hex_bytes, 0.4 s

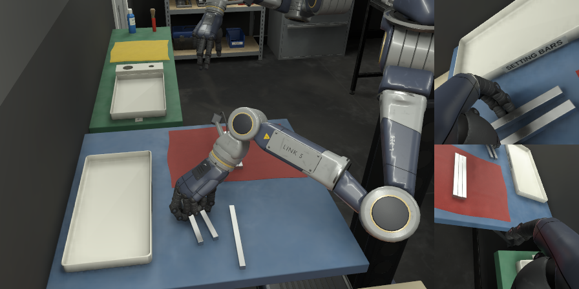R -19 480 1189, 0 100 0, -40 0 -92, 96, tips 15 -12 123, 24 105 124, 6 106 125, -10 40 66, -22 39 60. L -51 615 645, -1 100 1, 93 0 38, 39, tips 14 -19 125, 24 -72 125, 7 -73 125, -10 -40 66, -22 -39 59. Base. Camera 630, 0 56 83, 100 0 0

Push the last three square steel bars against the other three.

7FF7FC8018008008000008008008008008008008008008008008008008008008007FB7FE80A800800800B748067E97FE7FD82E7FE7FA81A7FC800800800800800800800800800
